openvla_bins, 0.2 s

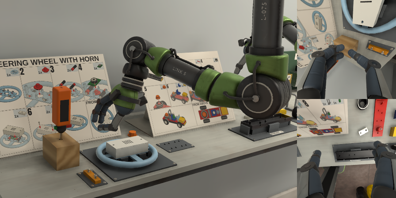R 383 -88 1552, -15 91 39, 81 -11 58, 126, tips 0 -75 146, 12 74 147, -12 74 147. L -136 68 1129, -62 62 48, 34 77 -55, 9, tips 0 12 144, 12 -13 146, -12 -14 146. Base. Camera 524, 7 -96 -28

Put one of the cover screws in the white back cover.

128 128 128 128 128 128 255 128 128 128 128 128 128 128 128 128 123 133 124 108 144 142 29 128 128 128 128 128 128 128 128 128 128 128 128
